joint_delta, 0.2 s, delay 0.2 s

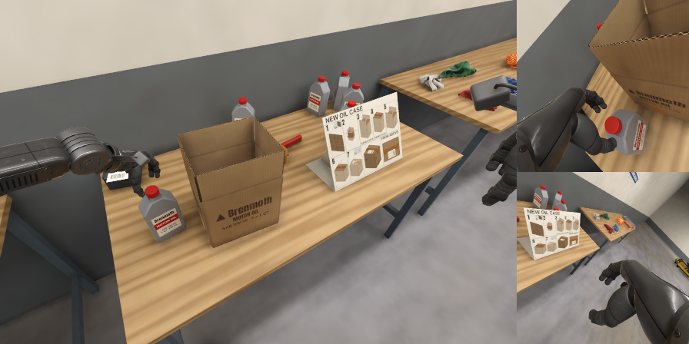R joints 119 81 -87 140 71 -111 88, 330 -366 1220, 11 -9 -99, 75 -64 14, 58, tips 15 10 125, 24 83 125, 6 83 125, -10 40 66, -22 39 60. L joints 95 60 -110 98 65 -44 43, 537 308 1001, 0 -1 -100, -99 13 0, 58, tips 15 -10 125, 24 -83 125, 6 -83 125, -10 -40 66, -21 -40 59. Torso joints 386. Base. Head 0 43. Camera 74 0 1483, 72 0 -69, 0 -100 0

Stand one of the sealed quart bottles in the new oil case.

R500500500500500500500501t500500500i500500500m500501500r500500500l500500500 L485497498494487513508493t500495500i500506500m500505500l501500499 B500500500 E499500
